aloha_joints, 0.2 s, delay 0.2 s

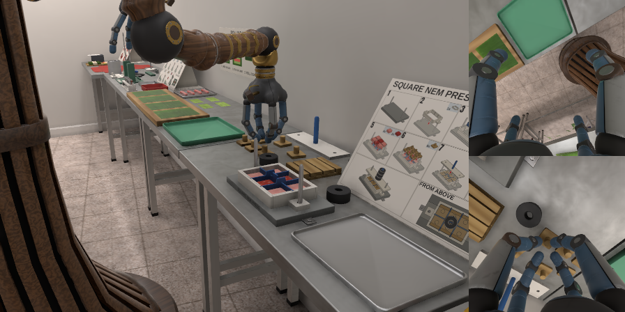R joints 43 11 -59 85 9 -91 -53, 586 -192 66, 0 -1 -100, 37 93 -1, 30, tips 0 -26 179, 23 0 178, 0 24 178, -23 0 178. L joints 80 53 -111 136 50 -104 148, 425 252 325, 0 0 -100, 0 -100 0, 195, tips 0 110 179, 110 0 179, 0 -110 179, -110 0 179. Torso joints 591. Base. Camera -236 -1057 424, 59 73 -34, 77 -63 -2
[1.402, 0.926, -1.935, 2.373, 0.875, -1.807, 2.578, 1.00, 0.000, 0.110, 0.179, 0.110, 0.000, 0.179, 0.000, -0.110, 0.179, -0.110, 0.000, 0.179, 0.758, 0.196, -1.022, 1.485, 0.158, -1.591, -0.929, 0.16, 0.000, -0.026, 0.179, 0.023, 0.000, 0.178, 0.000, 0.024, 0.178, -0.023, 0.000, 0.178, 0.591, 0.000, 0.000, 0.000]

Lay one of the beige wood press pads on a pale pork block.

[1.403, 0.926, -1.934, 2.373, 0.875, -1.807, 2.578, 1.00, 0.000, 0.110, 0.179, 0.110, 0.000, 0.179, 0.000, -0.110, 0.179, -0.110, 0.000, 0.179, 0.751, 0.198, -1.019, 1.459, 0.164, -1.564, -0.929, 0.15, 0.000, -0.024, 0.178, 0.021, 0.000, 0.178, 0.000, 0.021, 0.178, -0.021, 0.000, 0.177, 0.591, 0.000, 0.000, 0.000]
